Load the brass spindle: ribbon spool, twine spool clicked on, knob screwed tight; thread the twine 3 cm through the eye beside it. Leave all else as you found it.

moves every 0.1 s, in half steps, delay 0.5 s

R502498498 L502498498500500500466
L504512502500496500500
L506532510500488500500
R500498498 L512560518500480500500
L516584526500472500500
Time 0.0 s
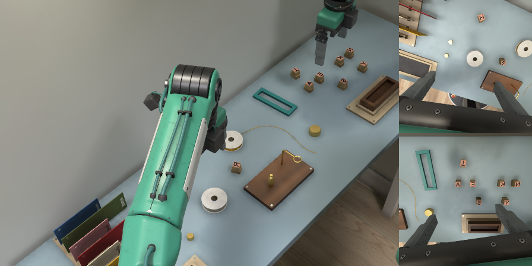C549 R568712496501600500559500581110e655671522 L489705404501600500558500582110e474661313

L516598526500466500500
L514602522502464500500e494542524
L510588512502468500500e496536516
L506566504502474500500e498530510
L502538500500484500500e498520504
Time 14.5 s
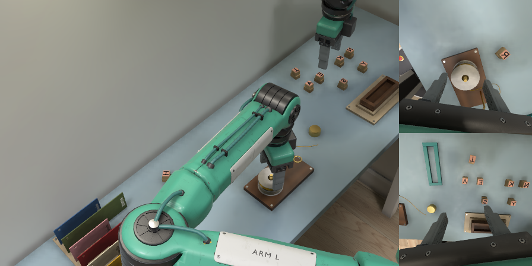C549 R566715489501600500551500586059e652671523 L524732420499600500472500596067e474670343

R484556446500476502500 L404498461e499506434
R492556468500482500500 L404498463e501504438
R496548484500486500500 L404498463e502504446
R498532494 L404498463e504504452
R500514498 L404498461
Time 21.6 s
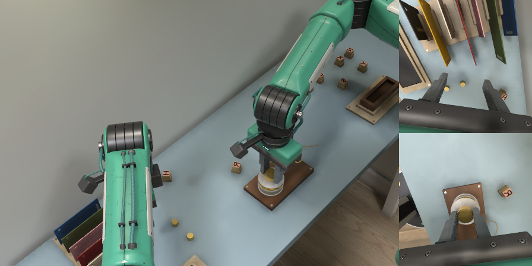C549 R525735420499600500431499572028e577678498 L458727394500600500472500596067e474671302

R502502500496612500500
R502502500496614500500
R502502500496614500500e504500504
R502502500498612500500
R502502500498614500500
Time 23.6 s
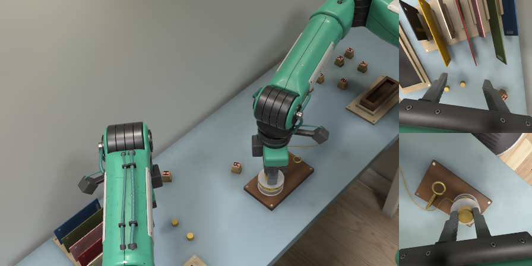C549 R525736420499600500489500401028e577676498 L458727394500600500472500596067e474671302

R502500500498610500500
R502500500498598500500
R502500500498580500500
R502500500498548500500
hold
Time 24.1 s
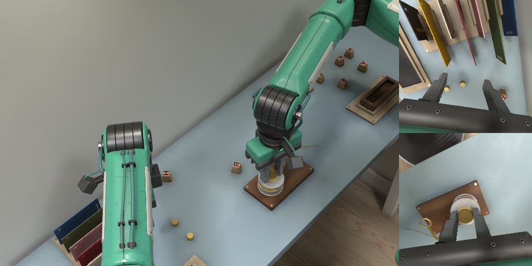C549 R525736420499600500409499458028e577676498 L458727394500600500472500596067e474671302

hold
hold
R502500500500500500516
hold
hold
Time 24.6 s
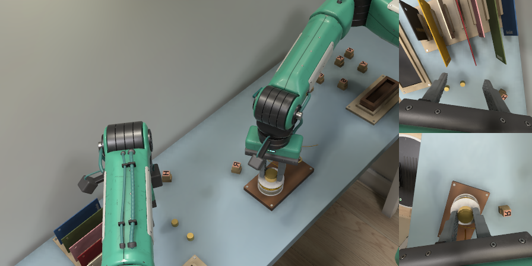C549 R525736420499600500405499533028e577676498 L458727394500600500472500596067e474671302

hold
R504498500500484500500
R502498500500456500500
R502498500500430502500
R502498500502410502500
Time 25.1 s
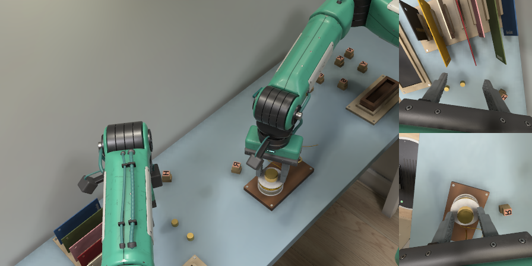C549 R525736420499600500406499534044e577676497 L458727394500600500472500596067e474671302

R504498500502400502500
R502498500502394500500e498498498
R502498502502394500500
R502498500502394502500
R504498500500396502500
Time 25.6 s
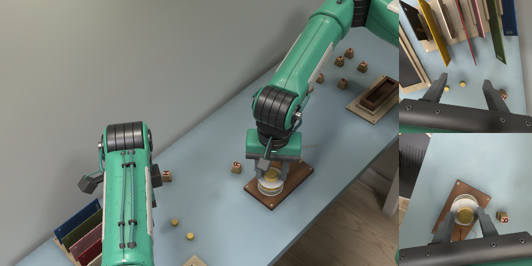C549 R525736420499600499400499506044e577677498 L458727394500600500472500596067e474671302

R502498500500396500500
R502498502502396500500
R502500500502394502500
R504500500502396502500e500500500
R504498500500394500500
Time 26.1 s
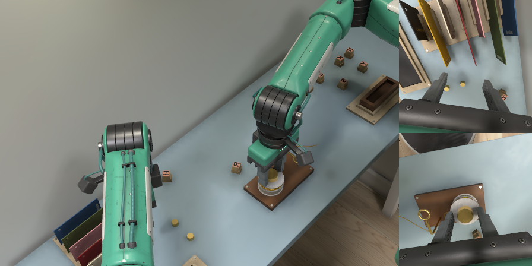C549 R525736420499600500436499423044e577677498 L458727394500600500472500596067e474671302

R502496500500394500500
R502500500502396502500
R502498500502396502500
R504498500502394500500
R502498500500396500500
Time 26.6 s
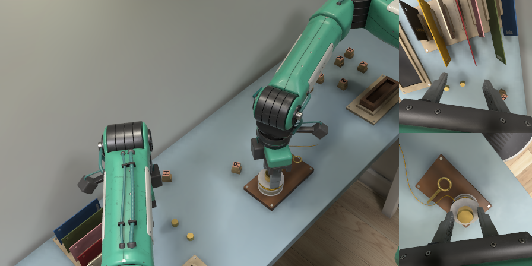C549 R525736420499600500525500403044e577678498 L458727394500600500472500596067e474670302

R502498500500396502500
R502498502502396502500e502498502
R502498502502394502500
R502498500502396500500
R502498500502396500500
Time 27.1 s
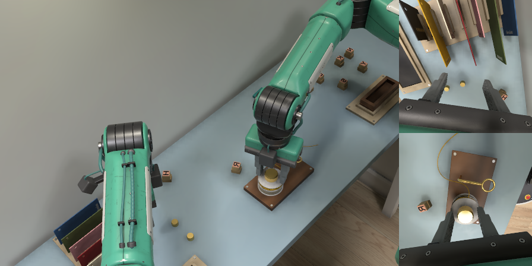C549 R525736420499600500590501456044e577678498 L458727394500600500472500596067e474670302

R504498500502402500500
R504498500500414500500
R502498500500442500500
R502498500500472500500
R502498500
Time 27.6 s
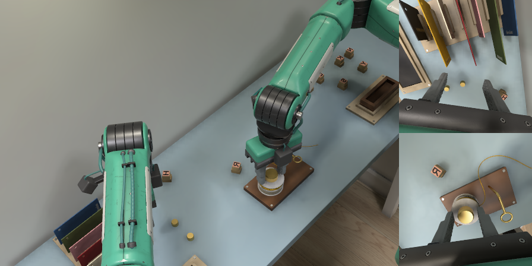C549 R525736420499600500588501548044e577678498 L458727394500600500472500596067e474670302

hold
R502498500500500502471
hold
hold
hold
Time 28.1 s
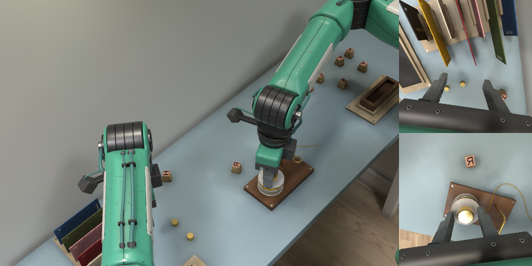C549 R525736420499600500534501594044e577678498 L458727394500600500472500596067e474670302

R502498500500518500500
R502498500500548500500
R502498500498576500500e502496502
R502498500498598500500
R502498500498610500500
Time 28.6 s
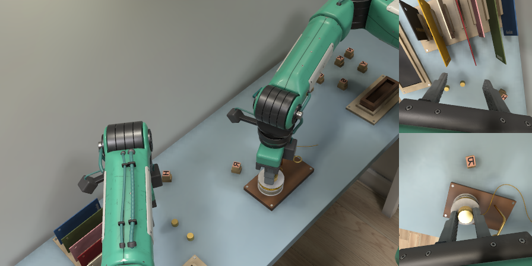C549 R525736420499600500534501594028e577678498 L458727394500600500472500596067e474670302

R502498500498614500500
R502498500498614500500
R502498500498614500500
R502498500498614500500
R502498500498616500500e500496500
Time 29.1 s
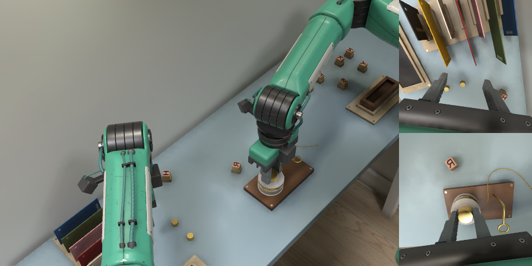C549 R525736420499600500574501567028e577678498 L458727394500600500472500596067e474670302

R502498500498614500500
R502498500498614500500
R502500500498616500500
R502500500498614500500
R502498500498614500500
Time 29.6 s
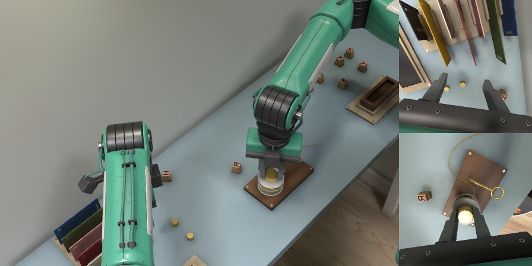C549 R525736420499600500596501471028e577678498 L458727394500600500472500596067e474670302

R502498500496614500500e500496498
R502498500496616500500
R502498500498614500500
R502498500498614500500
R502498500498616500500
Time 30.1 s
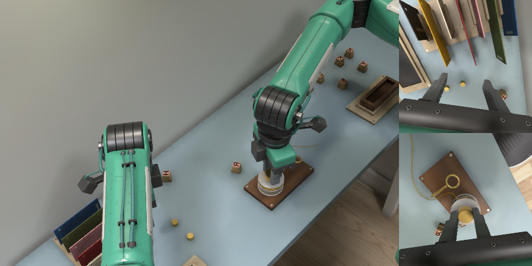C549 R525736420499600500523501403028e577677498 L458727394500600500472500596067e474670302

R502498500498614500500
R502498500498614500500
R502498500498606500500
R502498500498592500500
R502498500498566500500
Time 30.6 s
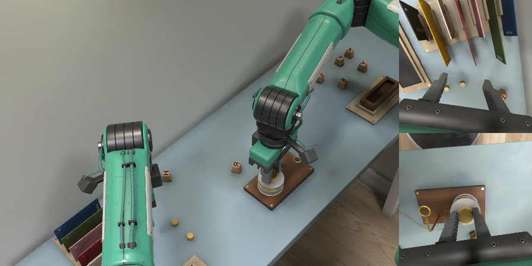C549 R525736420499600500428500430028e577676497 L458727394500600500472500596067e474671302

R502498500498532502500
hold
R502498500500500500500
hold
hold
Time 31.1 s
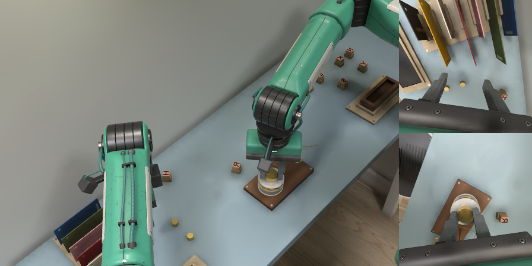C549 R526736420499600500402499519028e577676497 L458727394500600500472500596067e474671302

R502498500500500500516
hold
hold
hold
R502498500500484500500
R502498500500454502500
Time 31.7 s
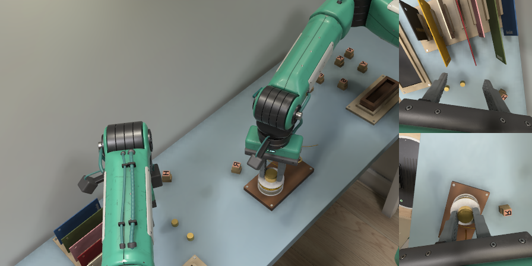C549 R526736420499600500405499533028e577677498 L458727394500600500472500596067e474671302

R504500500500422502500
R504500500502402500500
R502498500502392500500e498496498
R502498500502386502500
R502498502502384502500
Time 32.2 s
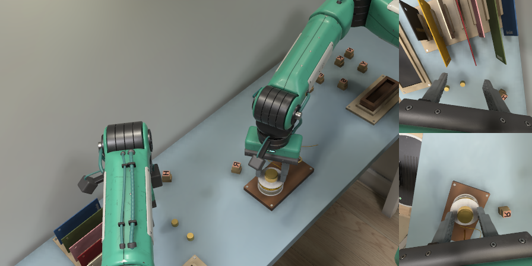C549 R525736420499600500403499524044e577677497 L458727394500600500472500596067e474671302

R504498500502386502500
R502498500500388500500
R502498500500386500500
R502498500502386502500
R504500500502386502500e500496500
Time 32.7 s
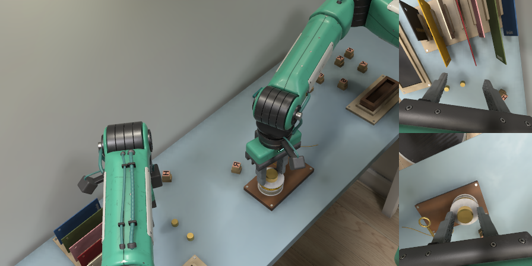C549 R525736420499600500422499437044e577676497 L458727394500600500472500596067e474671302

R504500500502386502500
R502498502502386502500
R502498502502386500500
R502498500502384500500
R502498498500386500500
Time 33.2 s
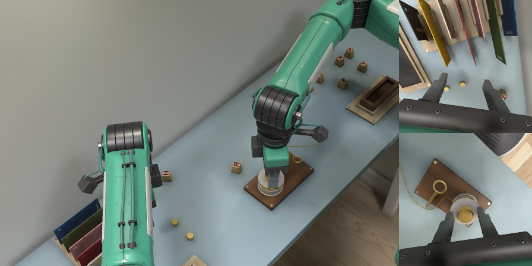C549 R525736420499600500514500401044e577678498 L458727394500600500472500596067e474671302

R502498500500386500500
R502498502502386502500
R502498502502386502500
R504498500502394500500e498498498
R504498500500408500500
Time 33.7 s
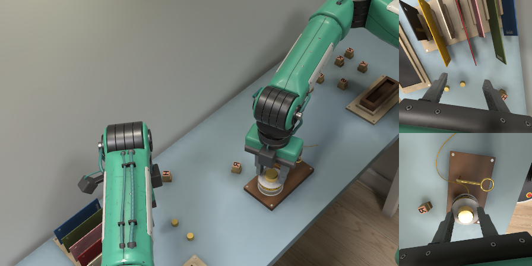C549 R525736420499600500588501453044e577677498 L458727394500600500472500596067e474671302

R502498500500436500500
R502500500500470500500
hold
hold
R502498500500500502471
